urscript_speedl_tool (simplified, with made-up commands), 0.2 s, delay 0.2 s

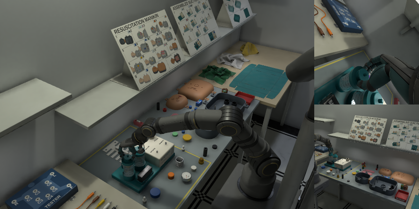R -134 868 901, -1 100 2, -94 -1 35, 28, tips 12 17 104, 20 59 105, 5 58 105. Base. Camera 1018, 0 55 84, 100 0 0

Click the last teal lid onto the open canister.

speedl(in_tool([0.000, 0.000, 0.000, 0.00, 0.00, 0.00]), a=5)
rq_move(149)
set_thumb([-0.001, -0.011, 0.000])
set_index([0.001, 0.010, -0.001])
set_middle([0.000, 0.010, 0.000])
set_base([0.000, 0.000, 0.00])
